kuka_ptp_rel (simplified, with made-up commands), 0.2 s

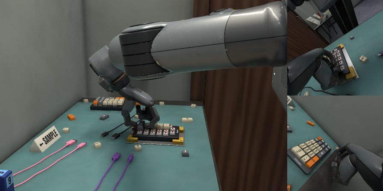R joints 65 72 -76 64 112 -41 -24, 692 -459 42, 0 0 -100, 94 35 0, 5, tips 17 30 107, 25 59 109, 6 44 66, -13 42 59. L joints 82 12 -74 64 119 -89 -96, 477 -120 28, 0 0 -100, 94 33 1, 9, tips 17 -29 108, 25 -64 109, 6 -44 71, -13 -40 62. Torso joints 578. Camera 243 672 348, 26 -93 -26, -96 -27 0

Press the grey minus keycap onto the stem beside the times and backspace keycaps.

R: PTP_REL {A1 0.01, A2 0.03, A3 -0.02, A4 0.06, A5 -0.02, A6 0.02, A7 0.04}
R: GRIP(0.0)
L: PTP_REL {A1 0.39, A2 0.52, A3 0.49, A4 0.72, A5 0.25, A6 -0.40, A7 0.59}
L: SET_ring({ring_x 0.1, ring_y 0.0, ring_z 0.9})
